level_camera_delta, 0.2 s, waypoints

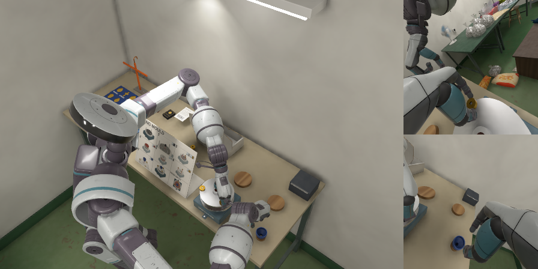R 191 1457 839, 0 100 0, 78 0 63, 22, tips 21 29 153, 22 88 155, 9 54 93. L 39 1502 976, 0 100 0, -33 -1 94, 16, tips 19 -33 153, 25 -84 156, 9 -56 87. Base. Camera 2440, -3 72 69, 100 4 0

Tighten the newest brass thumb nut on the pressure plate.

R500500500t500500500i500499500m500500500 L500500500500500500484t504489498i499512498m500500500
